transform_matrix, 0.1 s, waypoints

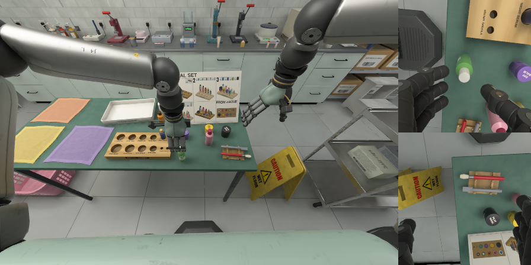R 496 -261 255, 0 0 -100, 0 100 0, 126, tips 0 -75 145, 23 74 147, 0 74 147, -23 74 147. L 466 75 151, 0 0 -100, 100 0 0, 42, tips 0 30 145, 23 -29 147, 0 -29 147, -23 -29 147. Base. Camera 132 -3 614, 64 -1 -77, -2 -100 0
right matrix: -1.000 0.000 -0.002 0.496 0.000 1.000 0.001 -0.261 0.002 0.001 -1.000 0.255; gripper: 0.126; thumb: 0.000 -0.075 0.145; index: 0.023 0.074 0.147; middle: 0.000 0.074 0.147; ring: -0.023 0.074 0.147
left matrix: -0.005 1.000 0.001 0.466 1.000 0.005 0.004 0.075 0.004 0.001 -1.000 0.151; gripper: 0.042; thumb: 0.000 0.030 0.145; index: 0.023 -0.029 0.147; middle: 0.000 -0.029 0.147; ring: -0.023 -0.029 0.147
base: 0.000 0.000 0.000

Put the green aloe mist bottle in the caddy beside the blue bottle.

right matrix: -1.000 0.000 -0.001 0.496 0.000 1.000 0.000 -0.261 0.001 0.000 -1.000 0.255
left matrix: -0.004 1.000 -0.001 0.465 1.000 0.004 0.002 0.074 0.002 -0.001 -1.000 0.150
